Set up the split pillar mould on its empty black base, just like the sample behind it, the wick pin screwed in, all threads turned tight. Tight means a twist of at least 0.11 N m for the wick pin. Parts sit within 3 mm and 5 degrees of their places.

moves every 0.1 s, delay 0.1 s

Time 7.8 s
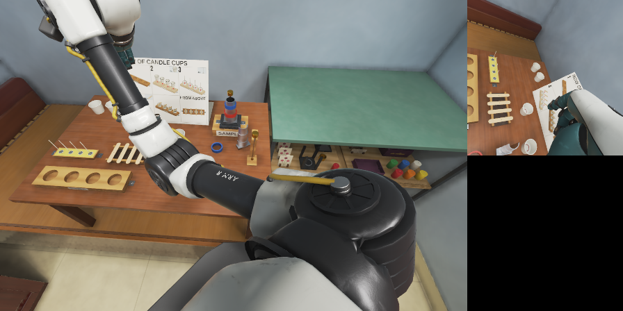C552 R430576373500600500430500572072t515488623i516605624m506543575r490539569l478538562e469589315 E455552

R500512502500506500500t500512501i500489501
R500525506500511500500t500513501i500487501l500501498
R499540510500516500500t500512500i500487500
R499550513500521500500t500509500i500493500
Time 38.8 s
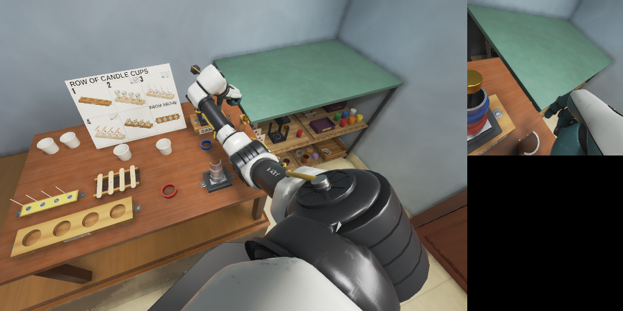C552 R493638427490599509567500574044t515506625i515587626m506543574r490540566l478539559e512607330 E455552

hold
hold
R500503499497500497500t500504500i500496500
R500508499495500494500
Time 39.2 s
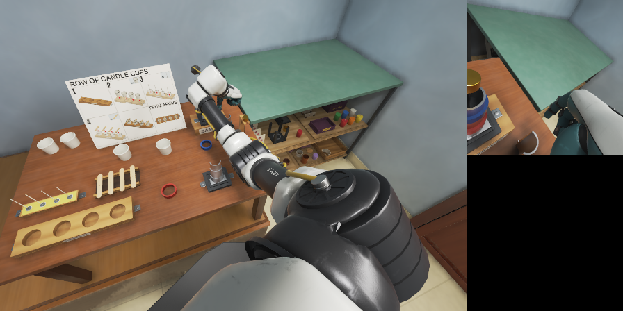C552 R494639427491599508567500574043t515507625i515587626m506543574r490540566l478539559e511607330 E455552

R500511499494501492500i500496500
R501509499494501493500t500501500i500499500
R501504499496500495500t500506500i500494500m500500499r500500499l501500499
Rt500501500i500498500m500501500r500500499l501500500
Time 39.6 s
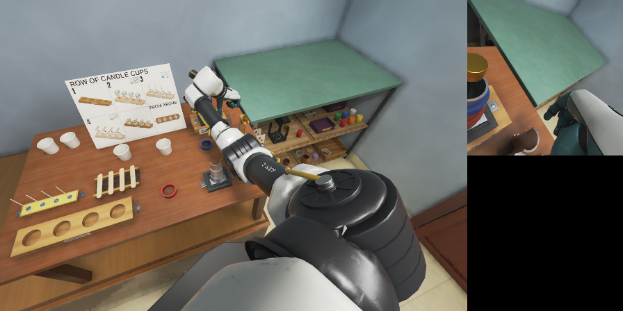C552 R494643427500600500567500574037t515510625i515583626m506543574r490540566l478539559e506602332 E455552

Rt500507499i500492499m500500498r500500498l500500499
Rt500499500i500502500m500500501r500500501l500500501
Rr500500501
Rm500500501
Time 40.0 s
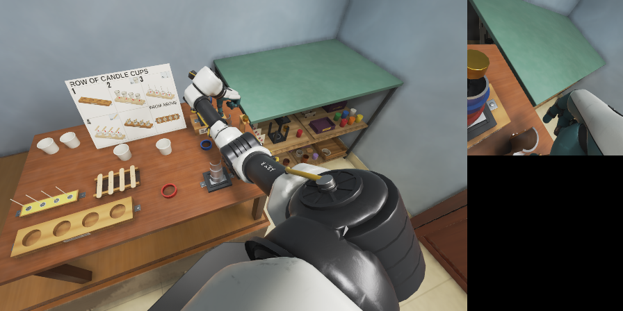C552 R494643427500600500567500574034t515513624i515580626m506543574r490540566l479539559e506602332 E455552

R500499499t500498500
R500505499
R500511498
R500518497
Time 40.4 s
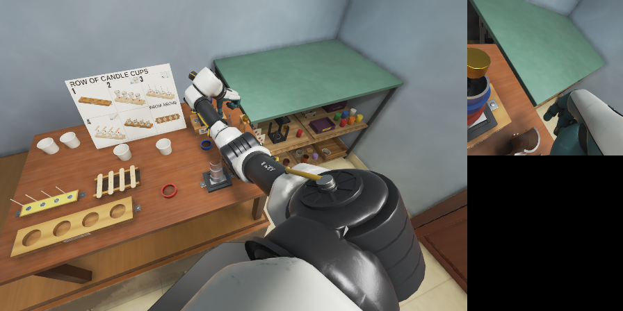C552 R494646427500600500567500574036t515511624i515582626m506544574r490540566l479539559e506602332 E455552

R500520498
R500517498
R500511499
R500505499
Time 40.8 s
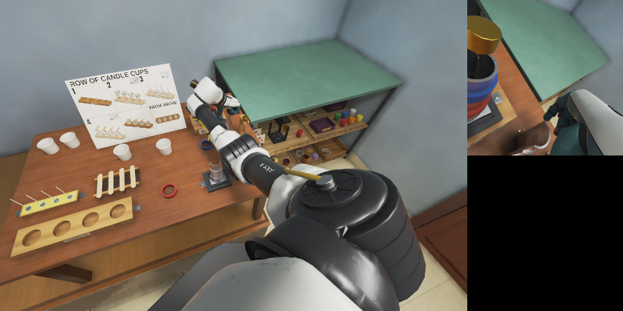C552 R494653427500600500567500574036t515511624i515582626m506544574r490540566l479539559e505603331 E455552

hold
hold
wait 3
R501497497500501500500
hold
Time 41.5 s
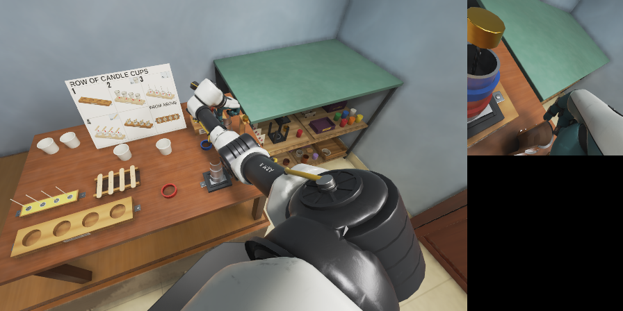C552 R494654427500600500567500574036t515511624i515582626m506544574r490540566l479539559e505603331 E455552

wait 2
Rt500505500i500496500
hold
Rt500505500i500495500
Rt500504500i500495500
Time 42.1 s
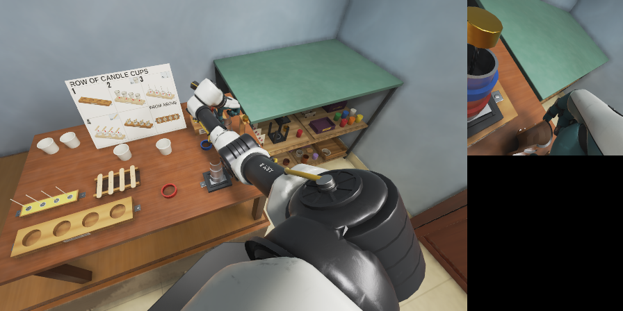C552 R494653426500600500568500573030t515516624i515578626m506544574r490540566l479539559e505603331 E455552

Rt500504500i500495500
Rt500504500i500494500
Rt500504500i500494500
Rt500504500i500494500
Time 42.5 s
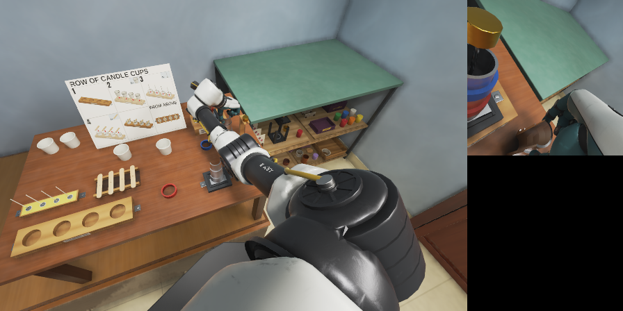C552 R494653426500600500568500573023t515520624i516572626m506543574r490540566l479539559e505603331 E455552

Rt500504500i500499500
Rt500502500i500496499
Rt500507499i500491498m500500498r500500498l500500499
Rt500511497i501485496m500500497r500500497l500500497
R500496498t501513497i502485496m500500497l501500497
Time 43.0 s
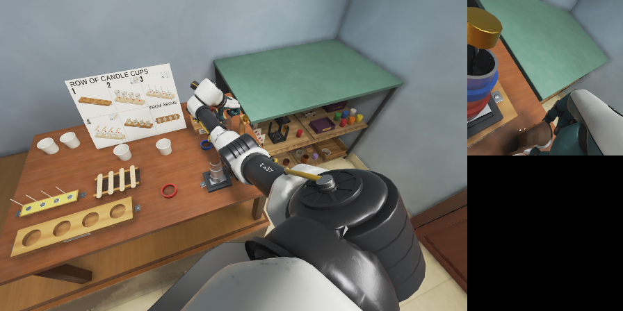C552 R494653426500600500568500573021t515521625i515570626m506544573r490540565l479539559e505603331 E455552

R500489498t501515497i502484497m500500497r500500497
R500480498501499500500i502485497m500500497r500500497l501501498
R500474496501496500500t502516496m500500497l500500498
R499474492500490500500i502484496m500500497r500500497l500500498
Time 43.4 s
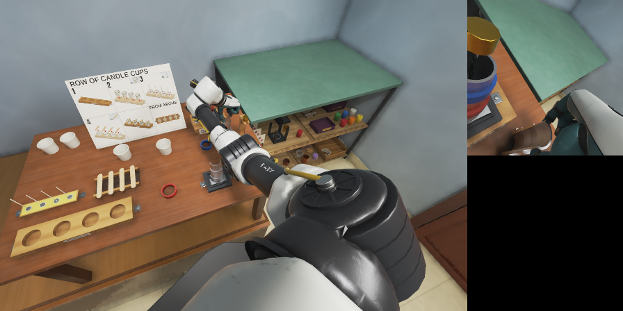C552 R494649426500600501567500574020t515522624i515569626m506544569r490540562l479540556e506604331 E455552

R498481486500482500500m500500497r500500497l500500498
R496490481500475499500t501516497m500500497l500501498
R495497477500471499500
R495497477501469499500m500500497r500501498l500501498
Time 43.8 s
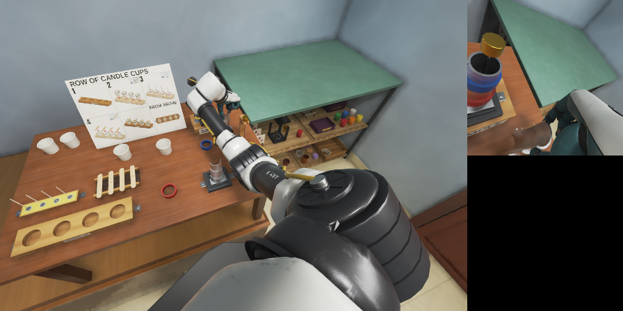C552 R493644421501600501545499589020t516522624i515569626m506544566r490540559l479540553e516613325 E455552

R495498477501468500500
R494498477501468500500
R494498477500468500500m500501499r499501499l500501499
R495498476500468500500
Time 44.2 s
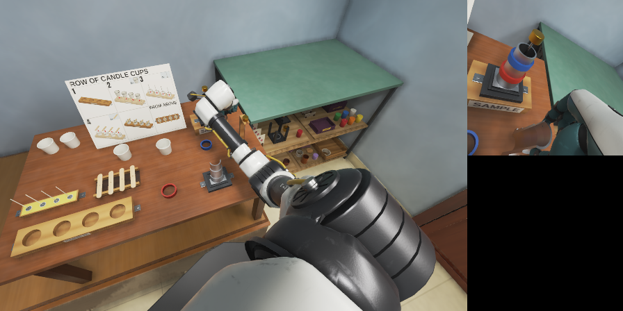C552 R491644412501600502503497600020t516522624i515569626m506544563r490541557l478541551e530619319 E455552

R495498476501468500500
R495498477501468500500t500516496r500502499
R494497477501468501500
R495497477500468501500
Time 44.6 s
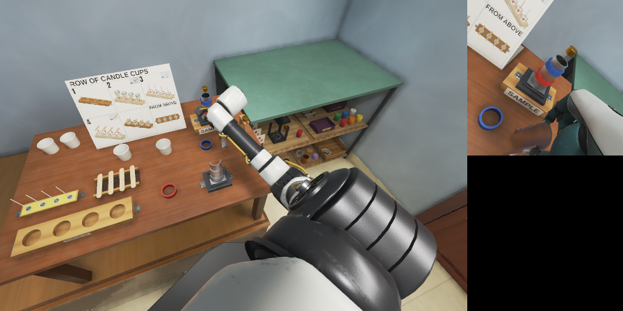C552 R488644404501600504460497592020t515522624i515569626m506545563r490542556l478542551e544619316 E455552

R495498477500468501500
R495498477500468501500
R494498477500468501500
R495498478500469501500
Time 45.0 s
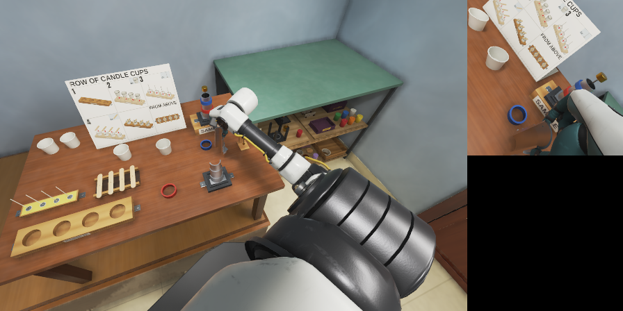C552 R486644395498600505425496566020t515522624i515569626m506545563r490543556l478542551e557614318 E455552

R495498478500468501500
R495498478500468501500
R494497478500468501500
R494497479500469502500
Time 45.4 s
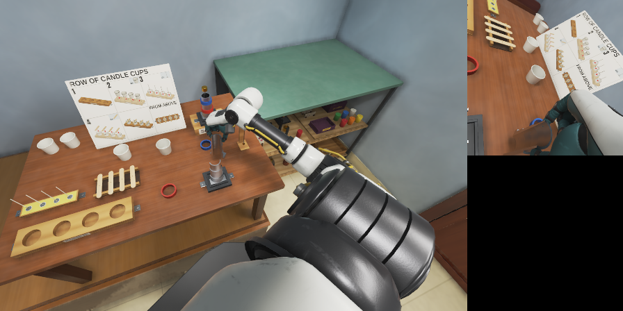C552 R484644386496600504404495527020t515522624i515569626m506545563r490543556l478542551e562608320 E455552

R495498479500469502500
R496499479500469501500
R497499478500473501500
R498500478499479501500
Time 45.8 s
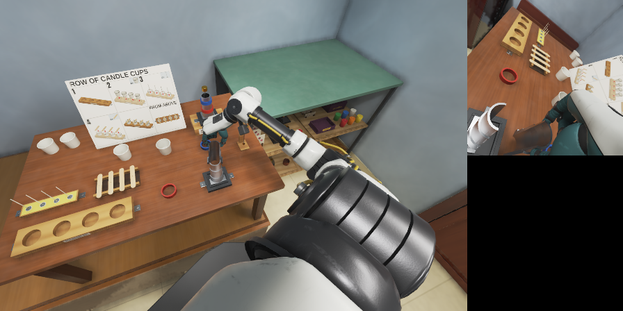C552 R482644377493600503401493484020t515522624i515569626m506545563r490543556l478542551e560607323 E455552

R502501478499488500500
R504501480499494500500
R504501486
R502499494500500500500
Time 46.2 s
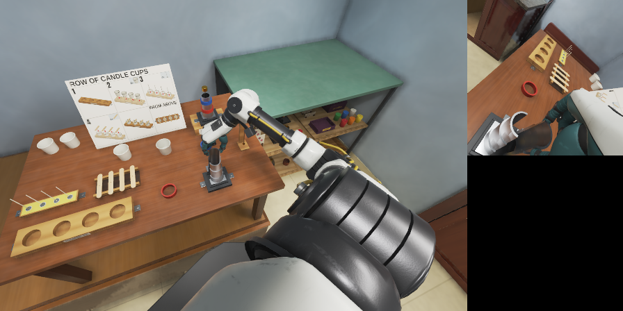C552 R483645369492600501405492469020t515522624i515569626m506545563r490543556l478542551e563607321 E455552

hold
hold
hold
hold
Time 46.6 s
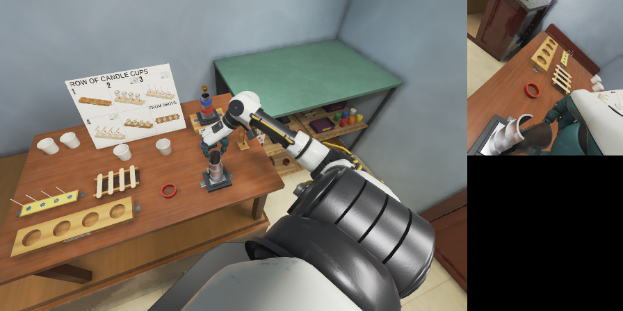C552 R483645369492600501405493469020t515522624i515569626m506545563r490543556l478542551e563606321 E455552

hold
R499499500
hold
hold
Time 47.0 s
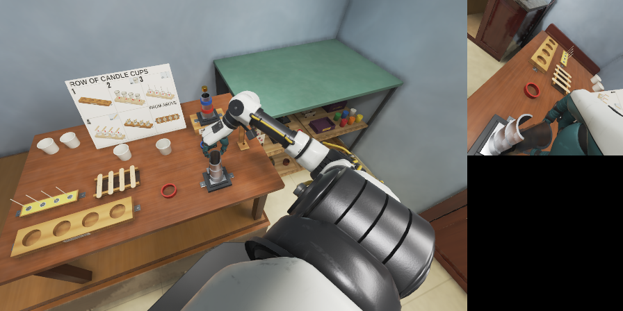C552 R483645369492600501405493469020t515522624i515569626m506545563r490543556l478542551e563607321 E455552

R499498499
hold
hold
R500499496499500500500
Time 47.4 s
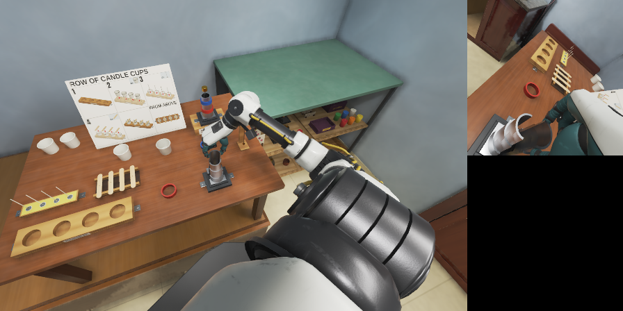C552 R483645369492600501405493469020t515522624i515569626m506545563r490543556l478542551e563607321 E455552

R500500494497500499500
R501501493496500499500
R500501493496501499500t502516497
R501502495
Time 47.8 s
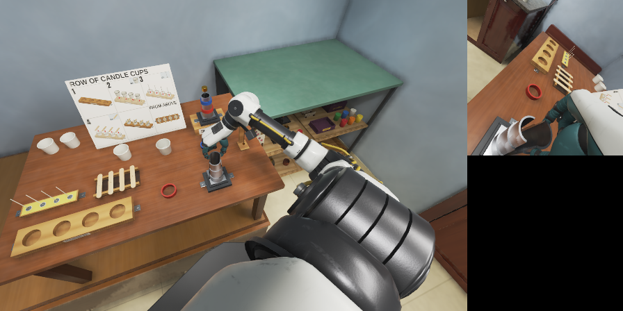C552 R483646367493600497405492470020t515522624i515569626m506545563r490543556l478542551e563607321 E455552

R500503497
R502502500
R503501500
R503500500
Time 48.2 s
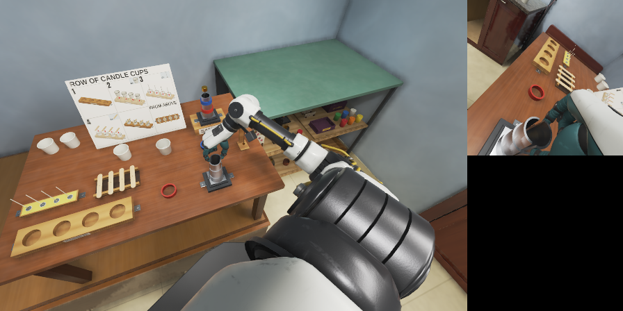C552 R484648366493600496405492471020t515522624i515569626m506545563r490543556l478542551e563607321 E455552

R501501500
hold
R499499499
hold
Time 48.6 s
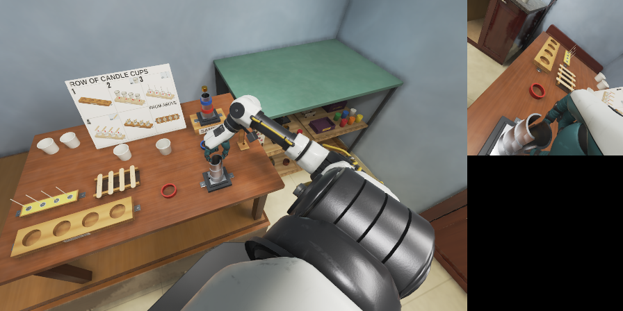C552 R484649367493600496405492471020t515522625i515569626m506545563r490543556l478542551e563607320 E455552

hold
R498498498500499498500
R496498498501499497500
R495499497502499496500
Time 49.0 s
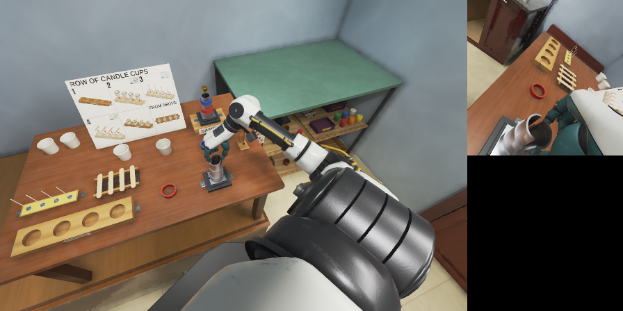C552 R484649366495600496405494470020t515522625i515569626m506545563r490543556l478542551e561609320 E455552

R495499497502499496500
R495499497502499496500
R495499497502499496500
R497500496503499498500
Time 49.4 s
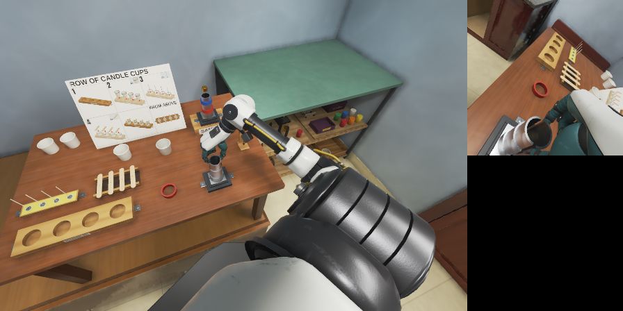C552 R482649366500600498405500468020t515522625i515569626m506545563r490543556l478542551e557612319 E455552

R499501496504500500500
hold
R500499498
hold
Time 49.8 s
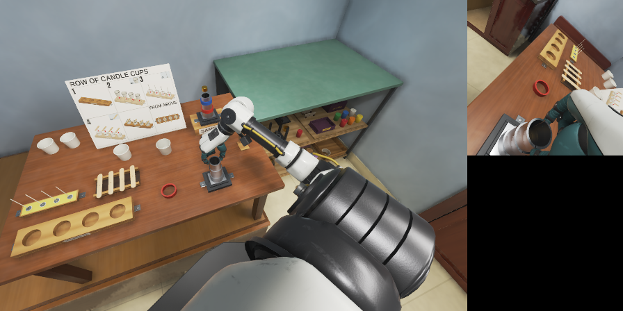C552 R482650365500600502405501468020t515522625i515569626m506545563r490543556l478542551e558613318 E455552

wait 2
Rt501508498i501492498
Rt499500500i500499500
Rt500498500i500502500
Rt500496500i500504500
Rt500491500i500512500m500499503r500499502l500499501
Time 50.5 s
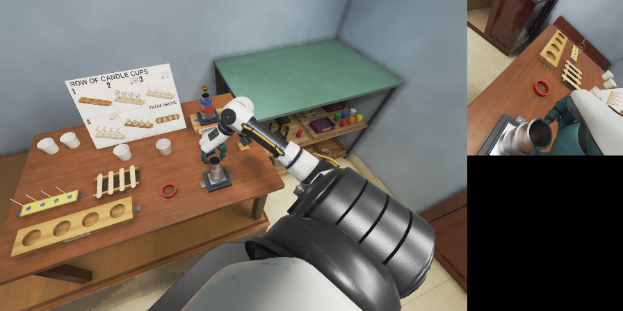C552 R482650365500600502405501468023t515519625i515571626m506545563r490543556l478542551e558613318 E455552

Rt500490500i500512500m500499506r500497503l501497503
Rt500494500i500508500m500500507r500498506l500498504
Rt500499500m500500506r500499504l501498506
Rm500500506r500500503
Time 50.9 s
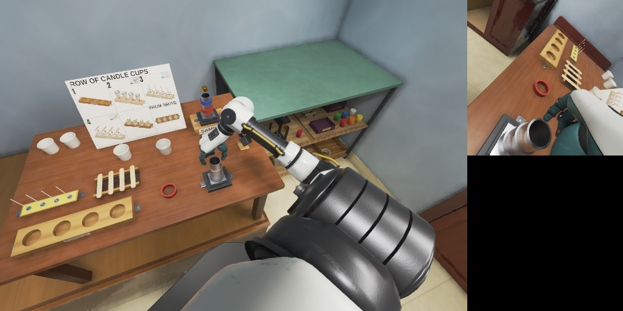C552 R482650365500600502405501468037t515511625i515582626m506544569r490540560l478540554e558613318 E455552

Rr500500502l501500504
Rr500500502l500500502
Rm500500501r500500502l500500502
Rr500500502
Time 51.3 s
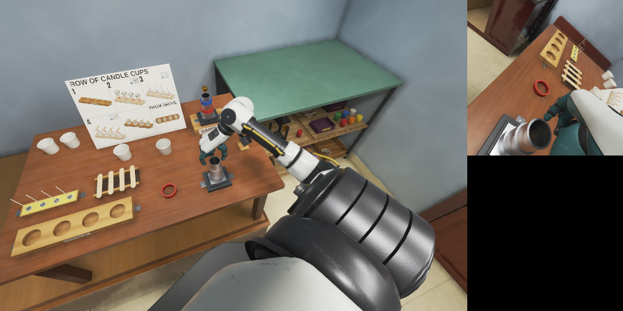C552 R482650365500600502405501468036t515512625i515582626m506543574r490540564l478539560e558613318 E455552

Rr500500502
Rr500500502
R499497499t500493500i500507500
R499490499t500490500i500510500
R498481499
R493474497
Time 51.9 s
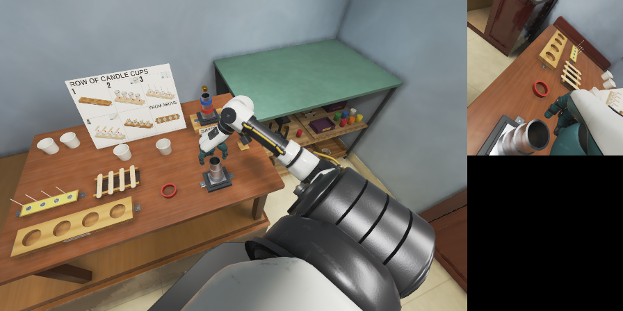C552 R482647365500600502405501468049t515503625i515591626m506543574r490540566l479539560e559611319 E455552

R484473494499500500500
R469479490497501499500
R457488487495503498500
R450499485491505497500
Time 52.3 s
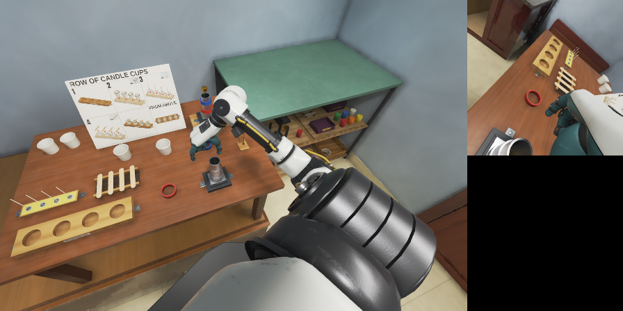C552 R471639362501600498405500470051t515501625i515592626m506543574r490540566l479539560e544617319 E455552

R450509485488507496500
R453519486484509496500
R457527488482510496500
R463534490481511497500
